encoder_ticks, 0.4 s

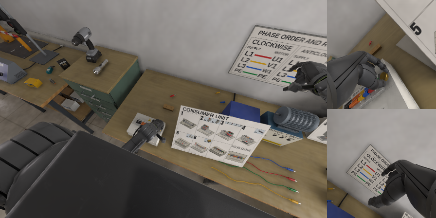R joints 73 69 -71 119 32 -57 64, 583 -275 1242, 46 0 -89, 89 0 46, 42, tips 13 2 104, 13 77 105, 5 37 63, -8 34 56, -18 33 50. L joints -19 13 -18 112 -9 -56 26, 370 155 859, 1 0 -100, -100 0 -1, 3, tips 3 -27 104, 23 -48 106, 6 -38 58, -8 -35 52, -18 -34 47. Torso joints 896. Base. Head 22 58. Camera 116 24 1552, 49 20 -85, 38 -93 0
2883,2834,1239,3405,2411,1402,2776,42,13,2,104,13,77,105,5,37,63,-8,34,56,-18,33,50,1833,2199,1843,3326,1940,1414,2345,3,3,-27,104,23,-48,106,6,-38,58,-8,-35,52,-18,-34,47,896,0,0,2048,2299,2707

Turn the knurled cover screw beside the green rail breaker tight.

2883,2834,1239,3406,2411,1402,2776,42,13,3,105,13,77,105,5,37,63,-8,34,56,-18,33,51,1833,2199,1843,3325,1940,1415,2345,13,12,-20,104,15,-56,106,6,-38,58,-8,-35,51,-18,-34,47,896,0,0,2048,2298,2707
